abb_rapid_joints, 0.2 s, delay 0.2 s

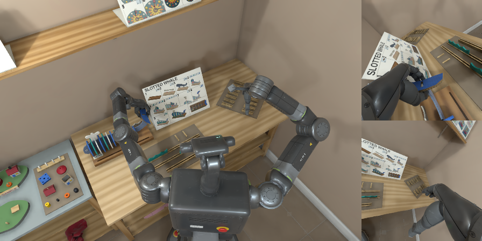R joints 112 38 -57 106 83 -115 63, 409 -157 517, 0 0 -100, 100 0 0, 96, tips 15 -12 123, 21 106 124, 4 106 125, -13 107 122, -28 104 102. L joints 80 36 -60 21 103 -89 -73, 584 401 171, -16 -9 -98, -54 84 1, 22, tips 15 -29 123, 23 -67 124, 6 -65 125, -10 -42 57, -22 -41 52. Torso joints 321. Base. Camera -366 35 1360, 61 9 -79, 8 -100 -4
T_ROB_R: MoveAbsJ [111.8,37.6,-57.0,106.4,82.9,-115.2,63.5], vmax, fine, tool0;
T_ROB_R: g_MoveTo 96.0;
T_ROB_R: Set_thumb [15.0,-12.1,123.1];
T_ROB_R: Set_index [21.1,105.7,124.2];
T_ROB_R: Set_middle [4.0,106.3,125.3];
T_ROB_R: Set_ring [-12.5,106.7,121.6];
T_ROB_R: Set_little [-28.1,104.4,102.2];
T_ROB_L: MoveAbsJ [79.7,36.2,-60.0,20.5,102.8,-88.6,-72.8], vmax, fine, tool0;
T_ROB_L: g_MoveTo 21.8;
T_ROB_L: Set_thumb [15.4,-29.3,123.2];
T_ROB_L: Set_index [23.1,-67.2,124.4];
T_ROB_L: Set_middle [5.9,-65.0,124.5];
T_ROB_L: Set_ring [-10.2,-42.0,57.1];
T_ROB_L: Set_little [-21.8,-41.0,51.8];
Set_torso [321.3];
Set_base [0.0,0.0,0.0];

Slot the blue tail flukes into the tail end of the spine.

T_ROB_R: Set_thumb [14.9,-12.0,123.1];
T_ROB_L: MoveAbsJ [79.9,36.5,-59.9,21.2,102.7,-88.8,-72.3], vmax, fine, tool0;
T_ROB_L: g_MoveTo 19.3;
T_ROB_L: Set_thumb [15.4,-31.4,124.4];
T_ROB_L: Set_index [24.0,-65.0,125.4];
T_ROB_L: Set_middle [5.9,-61.7,125.6];
T_ROB_L: Set_ring [-10.2,-39.8,65.9];
T_ROB_L: Set_little [-21.4,-38.8,59.5];
Set_base [0.0,0.1,0.0];
